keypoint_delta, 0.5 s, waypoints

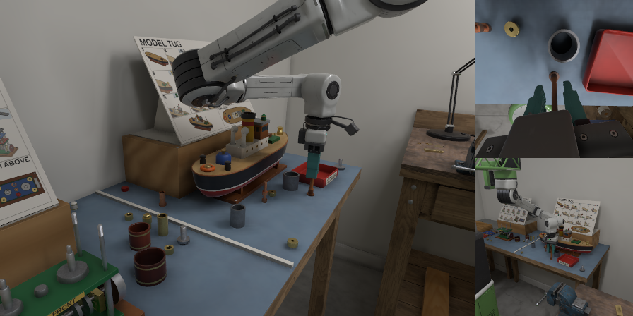R 216 305 804, 0 100 0, 32 0 95, 31. Base. Camera 376, 1 32 95, 100 -3 0

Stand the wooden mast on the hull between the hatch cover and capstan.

R500517500502499507498499493 B500500501
